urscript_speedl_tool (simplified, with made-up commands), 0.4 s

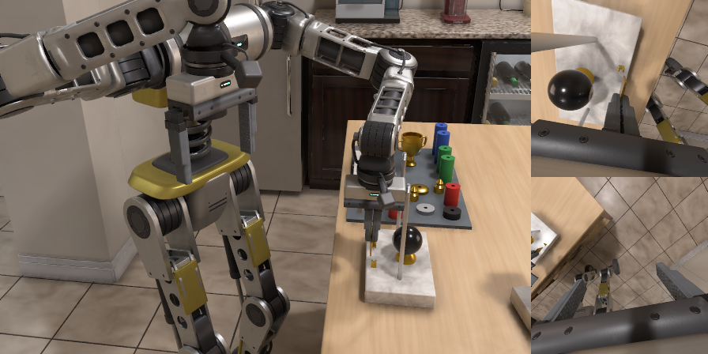R -73 302 676, 0 100 0, -65 0 -76, 110. L 192 585 925, 1 100 7, -98 0 18, 2. Camera 668, -1 44 90, 100 3 0

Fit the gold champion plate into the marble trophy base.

right: speedl(in_tool([0.000, 0.000, 0.000, 0.00, 0.00, 0.00]), a=5)
right: rq_move(0)
left: speedl(in_tool([0.008, -0.005, 0.001, 0.00, 0.00, 0.00]), a=5)
left: rq_move(255)
